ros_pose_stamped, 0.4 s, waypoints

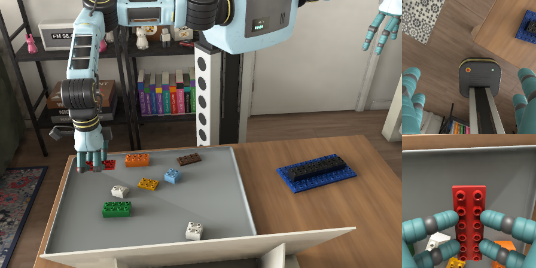R 197 -655 46, 0 -1 -100, -86 51 0, 20, tips 19 -18 108, 19 19 108, -19 19 108, -19 -17 108. L 453 114 288, 0 0 -100, 0 -100 0, 112, tips 19 66 131, 19 -66 131, -19 -66 131, -19 66 131. Base. Camera 938 -831 655, -67 46 -58, 57 82 -1
right_pose: {position: {x: 0.1969, y: -0.6548, z: 0.0457}, orientation: {x: 0.495, y: -0.869, z: 0.002, w: 0.002}}
right_gripper: {position: 0.0200}
right_thumb: {thumb_x: 0.0186, thumb_y: -0.0176, thumb_z: 0.1080}
right_index: {index_x: 0.0186, index_y: 0.0186, index_z: 0.1080}
right_middle: {middle_x: -0.0186, middle_y: 0.0186, middle_z: 0.1083}
right_ring: {ring_x: -0.0186, ring_y: -0.0175, ring_z: 0.1081}
left_pose: {position: {x: 0.4533, y: 0.1141, z: 0.2880}, orientation: {x: -1.000, y: 0.000, z: 0.001, w: 0.001}}
left_gripper: {position: 0.1117}
left_thumb: {thumb_x: 0.0186, thumb_y: 0.0661, thumb_z: 0.1310}
left_index: {index_x: 0.0186, index_y: -0.0661, index_z: 0.1310}
left_middle: {middle_x: -0.0186, middle_y: -0.0661, middle_z: 0.1310}
left_ring: {ring_x: -0.0186, ring_y: 0.0661, ring_z: 0.1310}
base: {forward: 0.0000, left: 0.0000, turn_left: 0.000}

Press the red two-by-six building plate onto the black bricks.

right_pose: {position: {x: 0.2840, y: -0.5127, z: 0.0566}, orientation: {x: 0.525, y: -0.851, z: 0.001, w: 0.000}}
right_gripper: {position: 0.0054}
right_thumb: {thumb_x: 0.0185, thumb_y: -0.0106, thumb_z: 0.1040}
right_index: {index_x: 0.0186, index_y: 0.0076, index_z: 0.1010}
right_middle: {middle_x: -0.0186, middle_y: 0.0065, middle_z: 0.1003}
right_ring: {ring_x: -0.0186, ring_y: -0.0056, ring_z: 0.0992}
left_pose: {position: {x: 0.4535, y: 0.1141, z: 0.2874}, orientation: {x: -1.000, y: 0.000, z: 0.001, w: 0.001}}
base: {forward: -0.0001, left: 0.0002, turn_left: 0.000}
